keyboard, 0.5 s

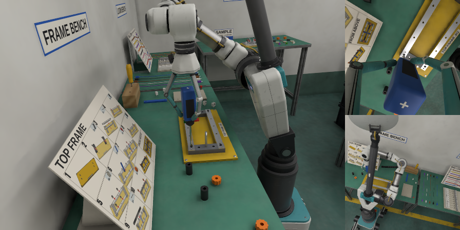R 25 356 688, 0 100 0, 100 0 3, 39, tips 0 -21 197, 24 13 199, -25 15 198. Base. Camera 510, -3 46 89, 100 7 0

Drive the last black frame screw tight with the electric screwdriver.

> f3 x15 thumb 0 0 1
